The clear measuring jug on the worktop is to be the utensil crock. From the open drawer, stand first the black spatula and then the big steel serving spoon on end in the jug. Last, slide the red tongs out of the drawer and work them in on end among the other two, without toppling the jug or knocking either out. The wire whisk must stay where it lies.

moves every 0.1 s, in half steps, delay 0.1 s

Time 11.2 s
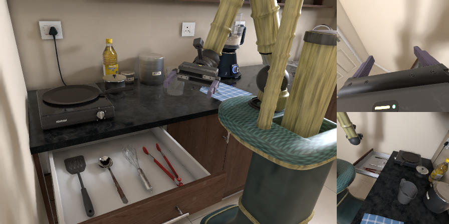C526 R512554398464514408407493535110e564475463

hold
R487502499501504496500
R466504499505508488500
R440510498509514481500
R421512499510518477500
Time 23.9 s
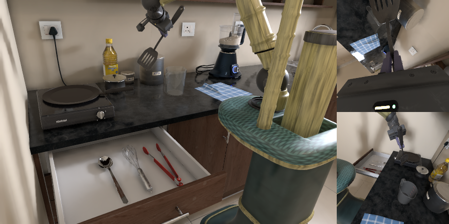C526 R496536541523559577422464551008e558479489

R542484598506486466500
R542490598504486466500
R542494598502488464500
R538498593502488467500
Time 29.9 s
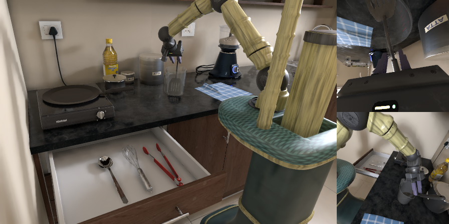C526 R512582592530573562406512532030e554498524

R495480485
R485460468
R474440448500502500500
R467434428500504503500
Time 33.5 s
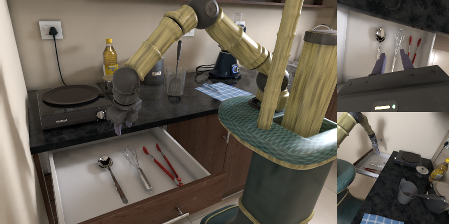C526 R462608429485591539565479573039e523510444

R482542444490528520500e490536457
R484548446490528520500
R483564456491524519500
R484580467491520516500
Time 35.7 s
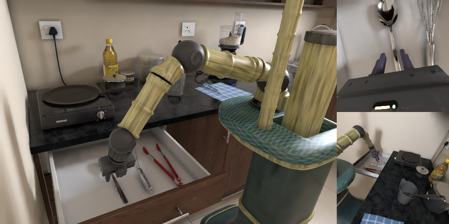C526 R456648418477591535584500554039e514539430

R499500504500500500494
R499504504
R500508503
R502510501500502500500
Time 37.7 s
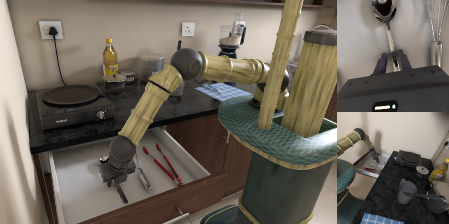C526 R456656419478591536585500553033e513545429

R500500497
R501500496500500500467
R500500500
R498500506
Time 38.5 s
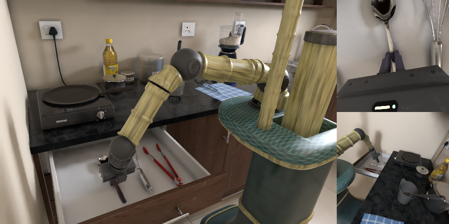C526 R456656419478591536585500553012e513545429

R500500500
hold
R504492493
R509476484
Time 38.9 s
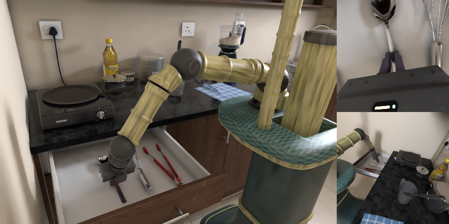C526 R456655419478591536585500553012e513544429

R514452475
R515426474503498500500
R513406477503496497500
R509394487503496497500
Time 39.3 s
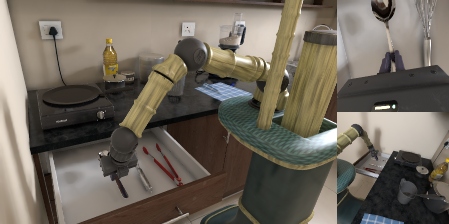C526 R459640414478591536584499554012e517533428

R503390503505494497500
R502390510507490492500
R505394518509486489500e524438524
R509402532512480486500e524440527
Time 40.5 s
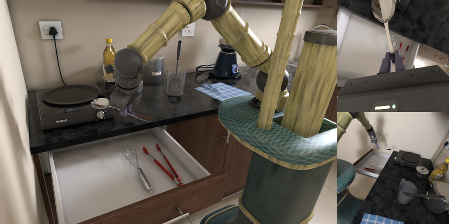C526 R466589435487586550544460581012e529502447

R520446571514474478500
R522448575513474477500
R525450578513474477500
R525452581514474475500
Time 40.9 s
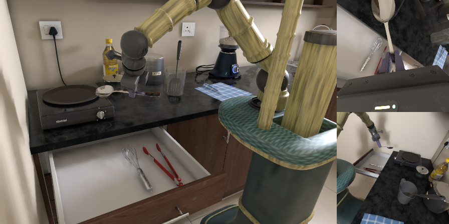C526 R471576453491582556515445582012e536492458

R526452582514476475500
R529454585513476474500
R530454587513476474500
R530456587513476474500
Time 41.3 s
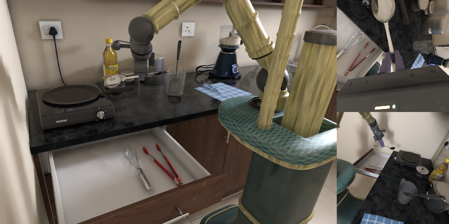C526 R477566472495578562488437577012e544485466

R528456586513476474500
R527456588513476474500
R528458589511476472500
R531462589511476472500
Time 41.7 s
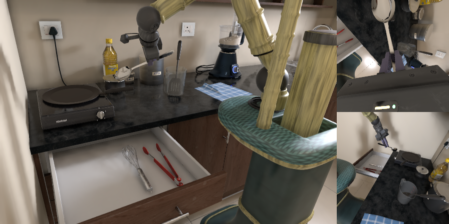C526 R483556491498573568462437567012e552480473

R531464592511476472500
R528468592510478471500
R530470590510478471500
R531474592508478470500
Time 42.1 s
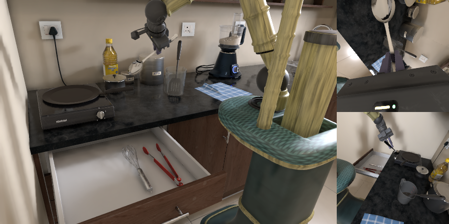C526 R489550512501568573438443554012e560477478

R530474593508480470500
R530476596509480468500
R531478594509480468500e519494512
R531478594508480470500
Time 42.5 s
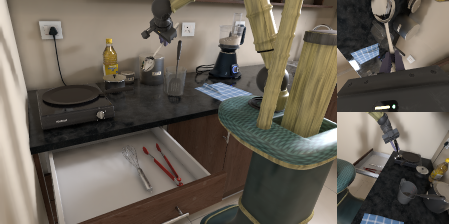C526 R495545533505563578418458540012e564475482

R531478594508480470500
R530482596508482467500
R531486594508482467500
R531490589508482467500
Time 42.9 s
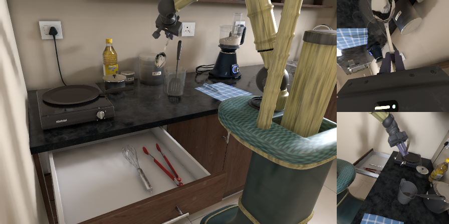C526 R502541554508557582406478525012e566475487

R531494592507482468500
R528502592505484470500
R526504579504488474500
R519502557504490480500
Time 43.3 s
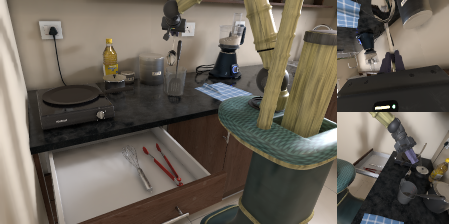C526 R508541573511551585401499513012e566477493

R512500537503494487500
R505498515502498494500
R502498501
hold
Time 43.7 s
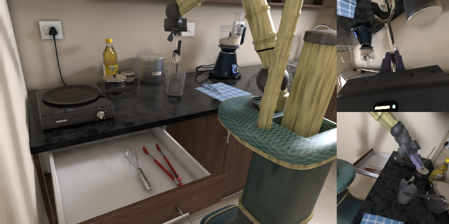C526 R509541578511549586401505510012e566477495

hold
R501498496
R497502497
R493520502496498499500
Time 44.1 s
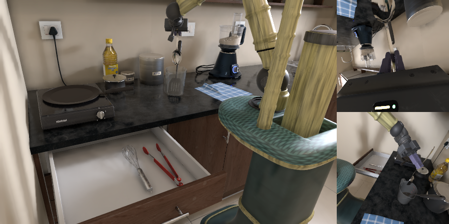C526 R510541578511549586401504511012e566477495

R492540506490500496500
R491562513487500494500
R488578516485500492500
R488582519483500493500
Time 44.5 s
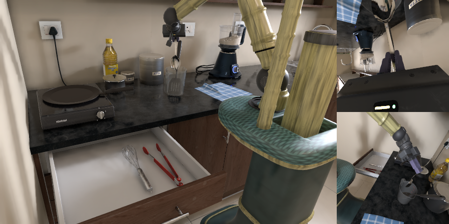C526 R507554580513556581401510509012e560482501

R488578519481500491500
R490572520481500491500
R490566520481500491500
R490558518481500494500
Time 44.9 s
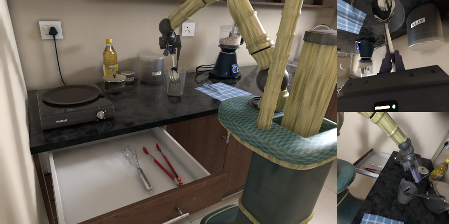C526 R505570585518567572402518508012e553490510

R488550516483500493500
R492540515485500492500
R495528506490498496500
R497512503496498499500
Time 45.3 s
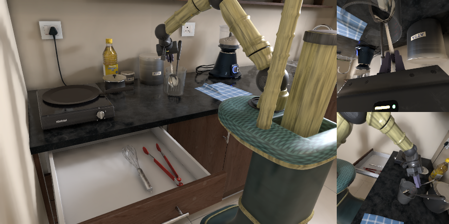C526 R502580587520574565403523505012e550496517

R502504504
R502500504498502499500
hold
hold
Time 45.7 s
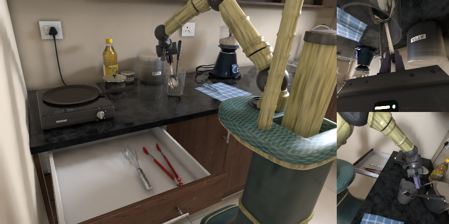C526 R502580588521574564403523505012e550497518

hold
hold
hold
R501498493
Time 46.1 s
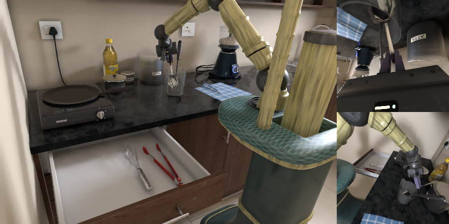C526 R502581589521574564403524505012e550497518

R499498492
hold
hold
R498498499
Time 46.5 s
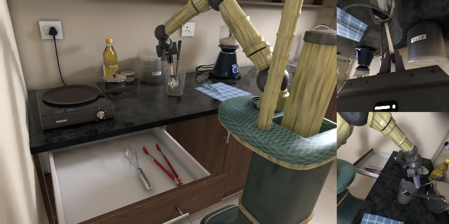C526 R503581588521574564403524505012e550497518

R497500497
R498508499
R500514500
R503512500
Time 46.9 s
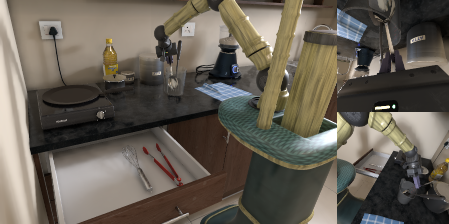C526 R502582587521574564403524505012e549497518

R503508500500500500521
hold
R502502501
hold
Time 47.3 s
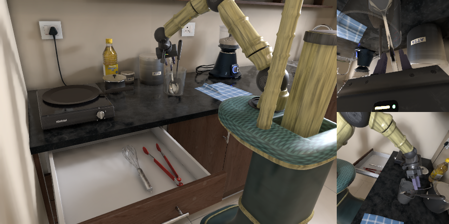C526 R502583587521574564403524505033e549498518

hold
hold
R501498496
hold
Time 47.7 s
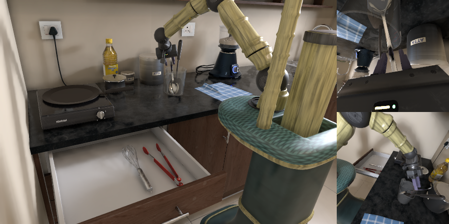C526 R502583587521574564403524505033e549498518

R499500502
R500500506
hold
R500492494
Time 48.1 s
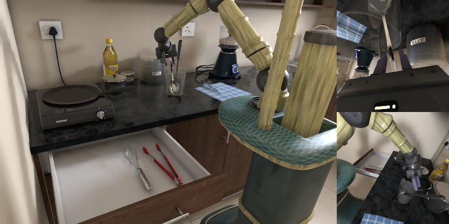C526 R502583587521574564403524505033e549498518

R494474479
R488454460
R482436439e508466454
R482436420499498502500
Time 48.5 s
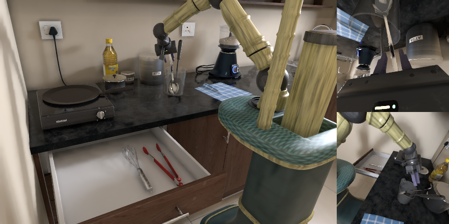C526 R500576582521574564403523505033e550495515

R487456403497496503500
R496480395496494502500
R503500391493492502500
R505514392493492502500
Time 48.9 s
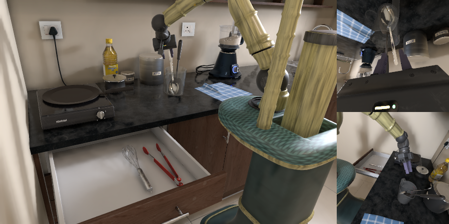C526 R499569557517576562402522500033e555485502

R505518392493490502500
R504518389492490503503
R506518388492492503500
R506522391492492503500
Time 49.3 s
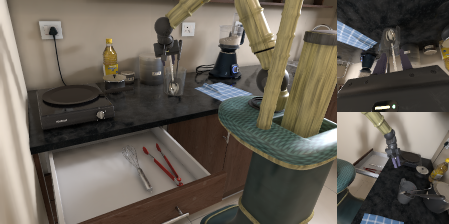C526 R500573533511580560402519492036e558480493

R506524393492490503500
R507524392492490503504
R507528392493490502500e495494463
R508530395493490502500e491498465
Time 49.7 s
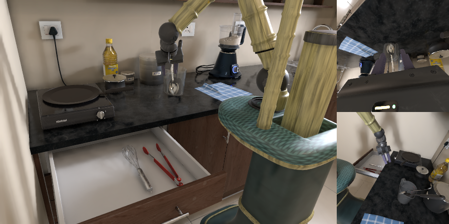C526 R502578510504583556403517483040e558478485

R506532396492490503500e490500469
R506534396492490503504
R505536395492490503500
R506536391492490503500
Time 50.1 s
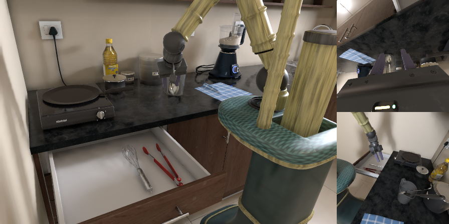C526 R503585490499585552404514476044e556478480

R508540395492490503500
R505544400492490503505
R505546403493488502500
R505550403493488505503
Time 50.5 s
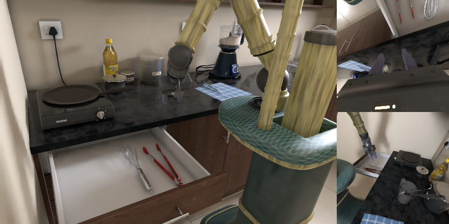C526 R505594467492588547406510467049e549482473

R504554405493488505500
R504560408492486503500e455536445
R504568413490486505500
R504576426492488506500
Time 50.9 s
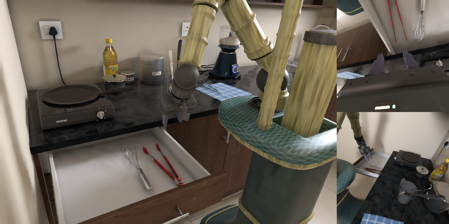C526 R506609444484590541410504457052e537491460

R501584445495490503500
R498588463496492502500
R496590483
R496586502499498502500
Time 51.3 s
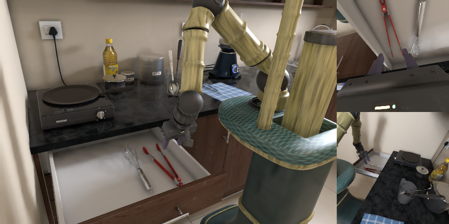C526 R506628436480591538412501452052e525505450

R495580509499498502500
R495568509
R496552507
R496536507
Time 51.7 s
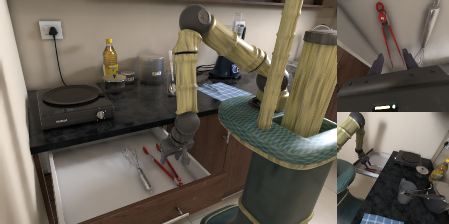C526 R504643438479591537413500451052e518517447

hold
hold
R502500501
R502500501
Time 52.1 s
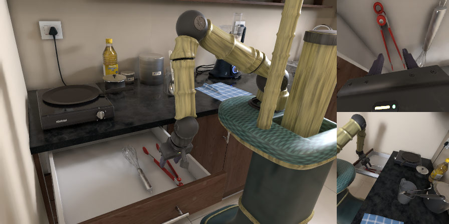C526 R504646438479591537413500451052e516519447

R501504498
R504512495
R502522501
R499530507
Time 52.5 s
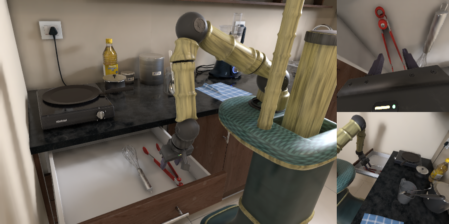C526 R505648438479591537413500451052e516522445

R503532505
R504528501500498500500
R502518501
R500508500
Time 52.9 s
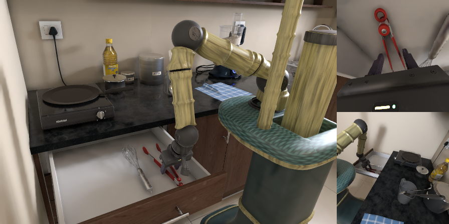C526 R505654439479591537413500451052e513527444

hold
hold
R501498498500500500460
R503498497500500500460
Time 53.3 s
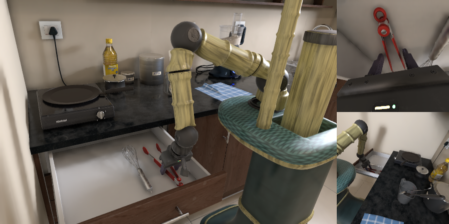C526 R505655439479591537413500451049e513527444

R501500498500500500460
R500500500500500500490
R501500498500500500493
R501500498500500500490
